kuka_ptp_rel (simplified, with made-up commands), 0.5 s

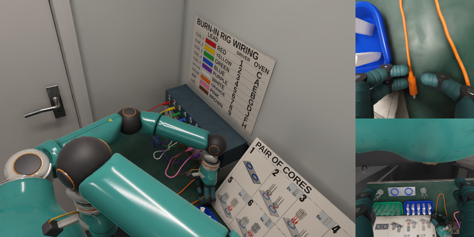R joints 156 56 -55 124 147 -98 26, 197 -63 326, 1 0 -100, 0 100 0, 126, tips 0 -75 146, 12 74 147, -12 74 147. L joints 111 44 -78 70 105 -87 -55, 569 78 7, -20 -12 -97, 24 96 -17, 17, tips 0 18 129, 12 -17 131, -12 -16 131. Torso joints 367. Base. Camera 169 -317 840, 43 63 -64, 85 -52 6

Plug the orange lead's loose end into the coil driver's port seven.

R: PTP_REL {A1 0.14, A2 0.01, A3 0.07, A4 -0.17, A5 0.09, A6 -0.17, A7 -0.01}
L: PTP_REL {A1 1.60, A2 9.02, A3 -4.38, A4 18.65, A5 -11.66, A6 10.17, A7 15.62}
L: GRIP(17.1)
SET_torso({t1 -1.1})
